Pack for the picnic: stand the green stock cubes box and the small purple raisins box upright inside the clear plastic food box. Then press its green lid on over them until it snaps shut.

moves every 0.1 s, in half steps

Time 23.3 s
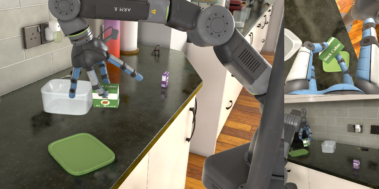C522 R479580451535592518497520402030t500477646i600500640m500523646r400500640e546536454

R477466526500468502500e494504442
R458466547500450502500i497500502r503500502e479522456
R439478566502434500500
R435496571502426500500
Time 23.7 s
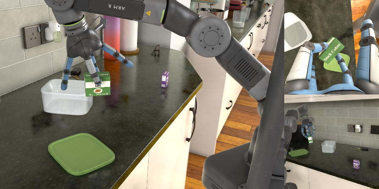C522 R471574460527592529529521406030t500477646i597500642m500523646r403500642e543539446

R435510571502424500500i499500500r501500500e481522525
R438514570502424500500i501500499r499500499
R438516568500424500500
R438518568500424500500i498500501r502500501
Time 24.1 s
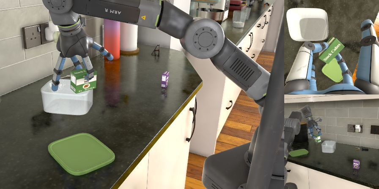C522 R460577471513592537564521426030t500477646i597500642m500523646r403500642e541542451

R435518571500426500500
R433518573500426502500
R428520579500428502500
R425520583500430502500i498500501r502500501
